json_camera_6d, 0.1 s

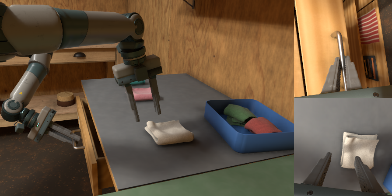R 1 46 763, 20 89 42, 93 -31 22, 58. L -280 167 994, 85 48 22, -51 85 14, 12. Base. Camera 1203, 3 -94 -35
{"right": {"position": [0.001, 0.046, 0.763], "rotation": [-0.320, -0.344, 0.883, 0.927, -0.307, 0.217], "gripper": 0.058}, "left": {"position": [-0.280, 0.167, 0.994], "rotation": [0.124, 0.231, -0.965, -0.510, 0.849, 0.138], "gripper": 0.012}, "base": [0.000, 0.000, 0.000]}

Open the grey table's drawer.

{"right": {"position": [0.001, 0.046, 0.763], "rotation": [-0.320, -0.343, 0.883, 0.927, -0.307, 0.217], "gripper": 0.058}, "left": {"position": [-0.315, 0.171, 0.983], "rotation": [0.121, 0.234, -0.965, -0.517, 0.845, 0.140], "gripper": 0.000}, "base": [0.000, 0.000, 0.001]}
